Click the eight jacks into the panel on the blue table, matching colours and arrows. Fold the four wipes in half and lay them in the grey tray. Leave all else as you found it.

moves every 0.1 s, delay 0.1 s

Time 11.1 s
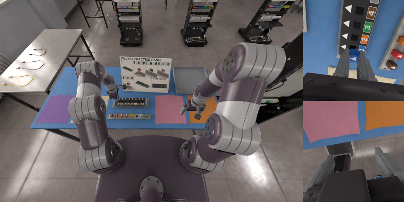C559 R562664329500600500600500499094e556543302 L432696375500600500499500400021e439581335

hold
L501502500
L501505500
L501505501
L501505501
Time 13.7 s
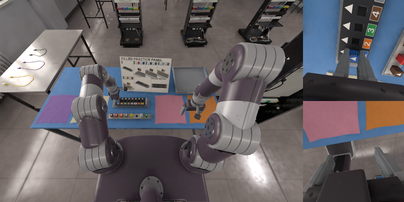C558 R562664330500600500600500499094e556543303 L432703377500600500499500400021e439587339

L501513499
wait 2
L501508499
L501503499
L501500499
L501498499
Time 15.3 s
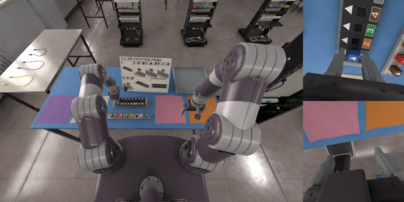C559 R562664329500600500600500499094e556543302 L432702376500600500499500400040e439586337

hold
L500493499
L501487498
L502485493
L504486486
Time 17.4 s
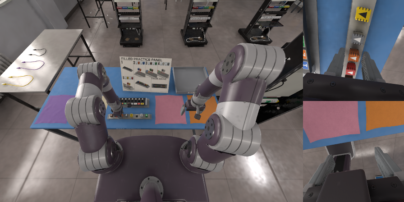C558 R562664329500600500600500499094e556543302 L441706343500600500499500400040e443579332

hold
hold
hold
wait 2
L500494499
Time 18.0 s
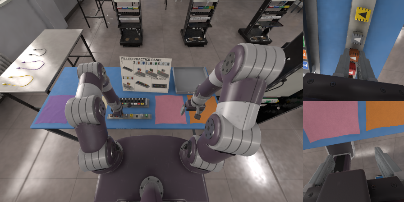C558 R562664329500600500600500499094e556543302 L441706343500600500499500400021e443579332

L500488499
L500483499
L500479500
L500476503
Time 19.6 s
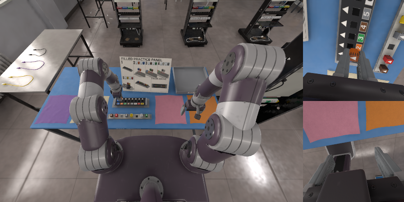C559 R562664329500600500600500499094e556543301 L439694375500600499499499400021e444580336

L500511501
L500506499
hold
hold
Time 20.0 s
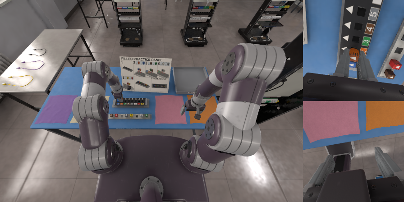C559 R562664329500600500600500499094e556543301 L439699376500600500499500400021e444582337

hold
L500500498
L500502498
L499504499
L499504499
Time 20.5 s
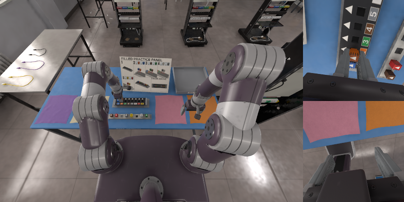C559 R562664329500600500600500499094e556543301 L439700375500600500499500400021e444583337

L500504499
L501505499
L501506499
L501508499
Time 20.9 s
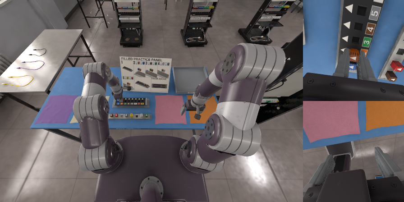C558 R562664329500600500600500499094e556543302 L439701376500600500499500400021e444585338

L501511499
L501512499
hold
hold
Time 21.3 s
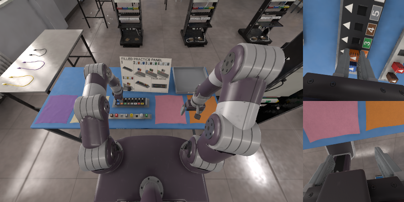C558 R562664330500600500600500499094e556543303 L439702377500600500499500400021e443586339

L500505499
L501502499
L501500499
L501498499
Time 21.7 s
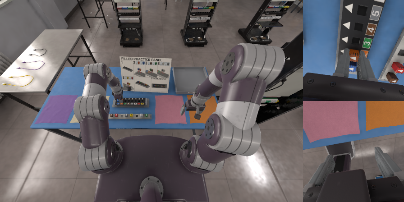C558 R562664329500600500600500499094e556543302 L439702376500600500499500400021e444586338

L501497499
hold
hold
L501497499500500500519
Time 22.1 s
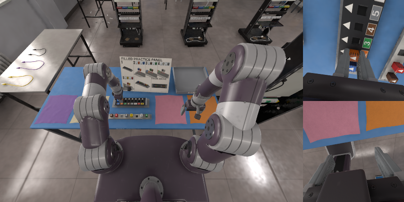C559 R562664329500600500600500499094e556543301 L439702375500600500499500400021e444585337

hold
hold
hold
hold
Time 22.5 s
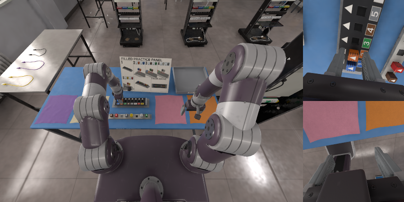C558 R562664329500600500600500499094e556543301 L439702376500600500499500400040e444585338

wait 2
L500494499
L500489498
L502486497
L506486495
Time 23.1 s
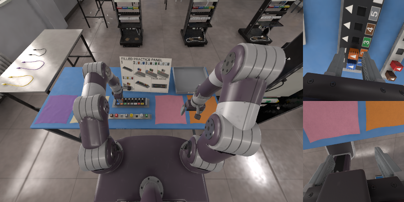C559 R562664329500600500600500499094e556543301 L439699375500600500499500400040e444582337

L512490492
L518495488
L523498486
L525499484
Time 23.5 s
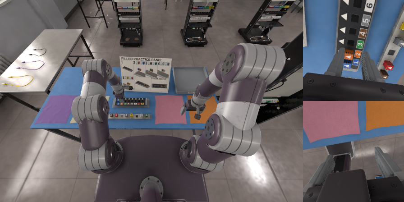C559 R562664329500600500600500499094e556543301 L445696372500600500499500400040e449577335

L527500482
L528500481
L529499481500500499500
L531499480
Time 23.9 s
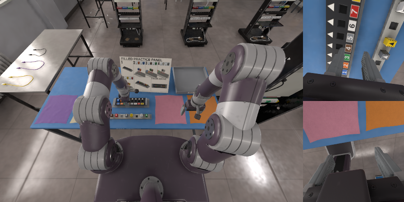C559 R562664329500600500600500499094e556543301 L457696364499600500499500400040e457574333

R500499499 L531500480
L531500479
L531499480
L531500480
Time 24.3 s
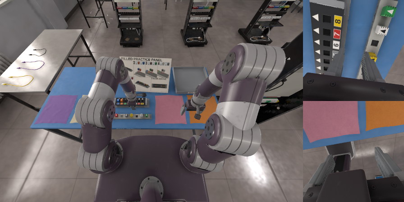C558 R562664329500600500600500499094e556543301 L469696357499600500499500400040e464573330

L530499481
L528499482
L527501482
L525503484
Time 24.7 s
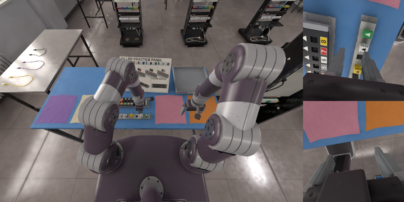C558 R562664329500600500600500499094e556543302 L483696347499600500499500400040e477571326

L519508488
L513515491
L507518495
L502517498
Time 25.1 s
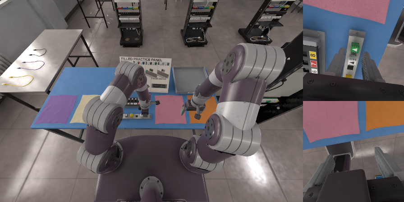C558 R562664329500600500600500499094e556543302 L491701343499600500499500400040e482576326

L499514499
L499511499
L500506499
hold
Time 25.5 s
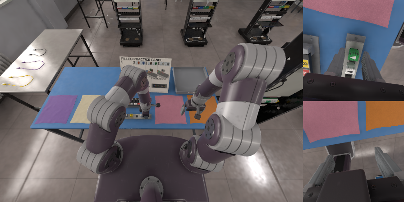C558 R562664329500600500600500499094e556543301 L491707342499600500499500400040e483581327

L499499499
L499499499500500499460
hold
hold
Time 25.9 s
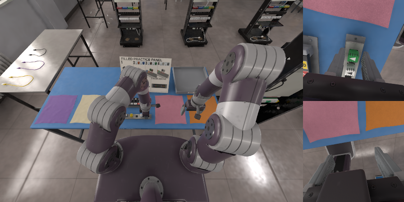C558 R562664329500600500600500499094e556543302 L491707342500600500499500400025e483581327

hold
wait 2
L499494500
L499489500
L499485499
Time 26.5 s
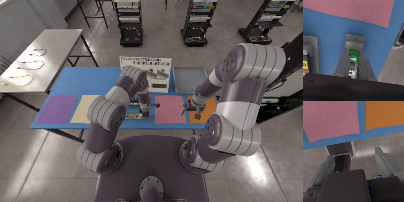C558 R562664329500600500600500499094e556543301 L491705343500600500499500400021e482579327

L500482499
L499480499
L496478501
L490480506500500501500
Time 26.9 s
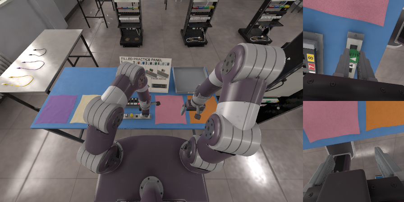C558 R562664329500600500600500499094e556543302 L491697343500600500499500400021e481571324

L483483511
L478490515
L474496517
L472499519
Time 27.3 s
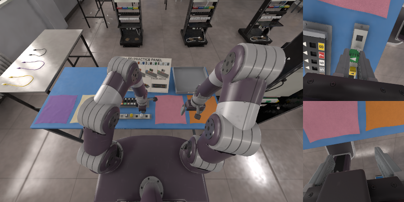C558 R562664329500600500600500499094e556543302 L483692348500600500499500400021e473568326

L471499520
L471499520
L470499520
L471499520
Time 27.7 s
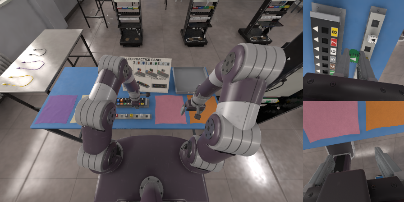C558 R562664329500600500600500499094e556543301 L471692357500600499499499400021e464570329

L471499520
L472499520
L473499519
L475499517
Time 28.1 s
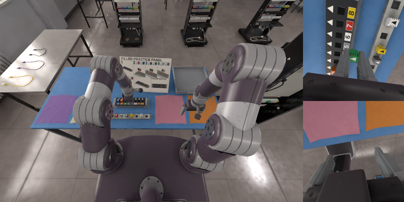C559 R562664329500600500600500499094e556543301 L459692367500600499499499400021e455573332

L476500515
L479501515
L482505512
L488510508
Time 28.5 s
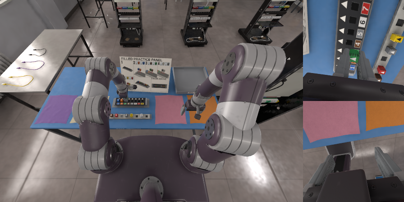C558 R562664329500600500600500499094e556543301 L449692374501600499499499400021e450577335

L494513504
L498512501
L499510500
L500506499
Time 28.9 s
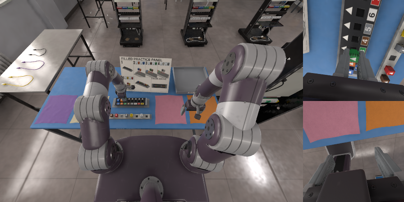C559 R562664329500600500600500499094e556543301 L447697375500600500499500400021e449581336

hold
hold
hold
hold
L500500500
